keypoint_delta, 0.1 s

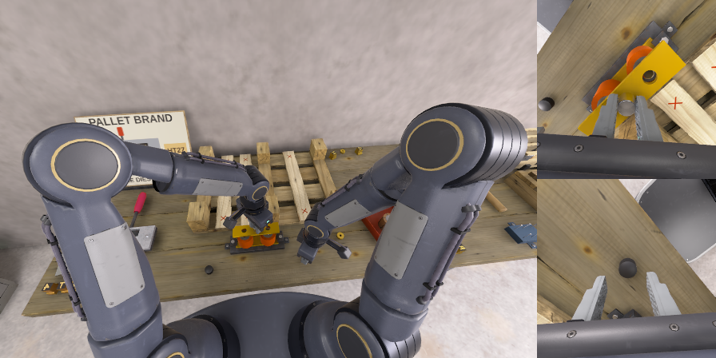R 131 678 255, 0 100 0, -53 0 -85, 46. L -42 610 317, 0 100 0, -69 0 72, 20. Base. Camera 1521, 0 76 65, 100 0 0

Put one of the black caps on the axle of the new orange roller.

R499518499500499500500499500 L500499500513501486486501514 B500500500
